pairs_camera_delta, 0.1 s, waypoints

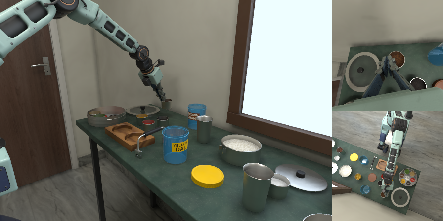R -21 -71 1072, 34 63 70, 81 19 -56, 2. Camera 375, 0 -95 -31

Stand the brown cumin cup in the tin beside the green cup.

position x=-68 y=-14 z=-27 rotation rx=-0.4 ry=-0.3 rz=+0.0 grip=-2
